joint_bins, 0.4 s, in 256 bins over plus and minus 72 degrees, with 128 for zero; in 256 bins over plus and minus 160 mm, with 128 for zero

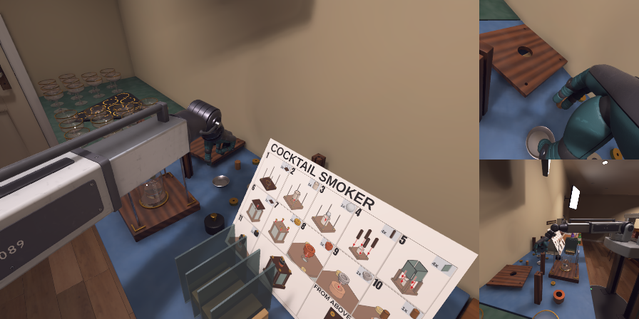R joints -8 86 172 13 -50 -5, 794 159 972, -3 17 -98, 98 19 0, 53, tips 15 13 122, 24 81 123, 6 81 123, -9 31 79, -18 32 70. Torso joints 706. Base. Camera 266 -362 1457, 65 52 -56, 61 -79 -2

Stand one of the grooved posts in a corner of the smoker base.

115 138 126 114 119 133 132 128 131 128 128 128 128 128 126 128 128 128 128 128 128 128 128 128 128 128
